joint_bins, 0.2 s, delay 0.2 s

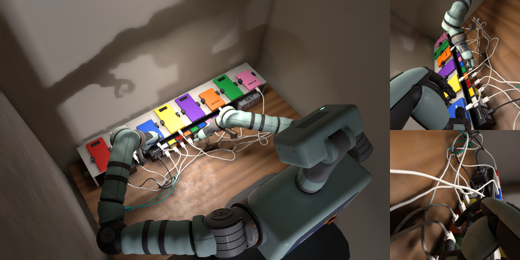R joints 38 22 -43 85 65 -61 -33, 503 -21 846, 40 -3 -92, 7 100 0, 14, tips 14 21 91, 14 59 92, 5 36 62. L joints 48 67 -38 103 120 -77 -17, 474 228 1042, 9 2 -100, -26 97 0, 9, tips 15 -24 90, 14 -55 92, 5 -36 62. Torso joints 316. Base. Camera -86 446 2074, 44 -32 -84, -56 -83 2

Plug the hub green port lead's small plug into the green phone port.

104 135 141 165 101 101 182 30 128 128 128 128 128 128 128 128 128 128 128 128 128 128 128 128 29 128 128 128 128 128 128 128 128 128 128 128 128 128
